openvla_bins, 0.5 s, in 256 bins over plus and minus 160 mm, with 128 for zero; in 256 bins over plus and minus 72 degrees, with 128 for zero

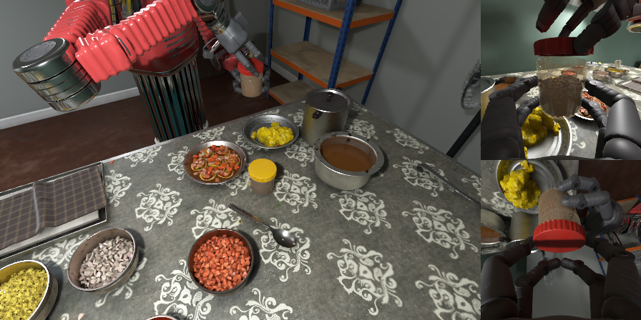R 41 -296 715, 59 29 76, -37 -74 57, 68, tips 19 -43 147, 18 40 146, -18 7 140, -18 -8 140. L 36 -244 777, -2 70 -71, -100 1 4, 58, tips 18 37 146, 18 -37 146, -18 -37 146, -18 36 146. Camera 545, -4 -72 -70

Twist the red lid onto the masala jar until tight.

129 127 135 125 129 128 106 128 128 128 128 128 128 128 128 128 128 128 128 128 128 128 128 128 128 88 128 128 128 128 128 128 128 128 128 128 128 128
